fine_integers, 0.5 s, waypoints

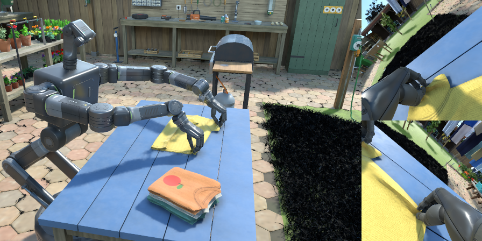R 692 34 17, 1 1 -100, 98 20 1, 0, tips 15 39 125, 21 53 126, 4 52 126, -12 48 122, -28 52 109. L 719 334 15, 1 0 -100, -98 -20 -1, 0, tips 19 -51 118, 27 -58 125, 4 -53 123, -13 -54 121, -27 -56 109. Base. Camera 1068 -1119 708, -33 85 -42, 93 37 2
69193,3445,1668,19853,24340,183,0,1485,3863,12528,2137,5341,12633,387,5164,12615,-1222,4814,12192,-2784,5212,10921,71873,33395,1507,-24327,19811,-139,0,1892,-5115,11837,2707,-5803,12495,398,-5339,12287,-1269,-5353,12145,-2731,-5550,10910,0,0,0

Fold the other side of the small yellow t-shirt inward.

69116,3323,1178,19891,24345,97,0,2104,8446,9773,1789,2581,11241,493,3731,11806,-1217,4772,12181,-2754,4920,10918,71756,33381,1047,-24367,19860,14,0,2048,-7556,10354,1993,-3442,11496,470,-4519,11984,-1269,-5228,12143,-2740,-5364,10909,-10,-4,-4
